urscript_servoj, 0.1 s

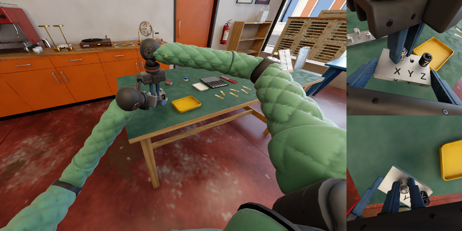R joints 94 40 -83 112 -84 98 62, 704 -109 979, 0 0 -100, 17 -99 0, 18. L joints 44 15 -44 130 -153 89 29, 674 -100 963, 66 -53 -53, -63 -78 0, 100. Torso joints 536. Camera 144 -28 1304, 73 -23 -65, -31 -95 0
servoj([1.6386, 0.7042, -1.4401, 1.9493, -1.4671, 1.7135, 1.0847]) # right
rq_move(213) # right
servoj([0.7737, 0.2663, -0.7630, 2.2626, -2.6677, 1.5480, 0.5040]) # left
rq_move(24) # left
set_torso([0.536])

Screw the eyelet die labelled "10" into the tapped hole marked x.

servoj([1.6708, 0.7051, -1.4697, 1.9479, -1.4501, 1.6963, 1.5551]) # right
rq_move(255) # right
servoj([0.7793, 0.2628, -0.7571, 2.2643, -2.6655, 1.5502, 0.5076]) # left
rq_move(47) # left
set_torso([0.531])
